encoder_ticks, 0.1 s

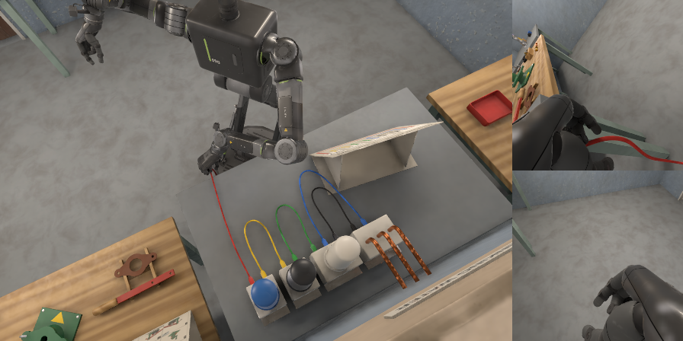R joints 130 108 -86 135 -96 106 -74, 278 -442 1209, 42 39 -82, 31 -91 -28, 16, tips 15 25 124, 15 69 126, 7 44 74, -10 40 66, -22 39 60. L joints 58 28 -107 110 12 -58 60, 354 13 793, 12 12 -98, -71 71 0, 20, tips 15 -22 124, 15 -71 125, 6 -43 74, -10 -40 66, -21 -39 59. Torso joints 370. Base. Camera 762 541 2089, -34 -24 -91, -45 89 -6
3524,3271,1071,3578,951,3251,1212,16,15,25,124,15,69,126,7,44,74,-10,40,66,-22,39,60,2713,2368,835,3294,2189,1390,2734,20,15,-22,124,15,-71,125,6,-43,74,-10,-40,66,-21,-39,59,370,0,0,2048

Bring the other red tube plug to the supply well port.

3524,3271,1071,3578,951,3251,1212,17,15,25,125,15,69,126,7,44,75,-10,40,66,-21,39,60,2707,2367,834,3288,2182,1394,2736,20,15,-22,124,15,-72,125,6,-44,74,-10,-40,65,-22,-39,59,370,0,0,2048
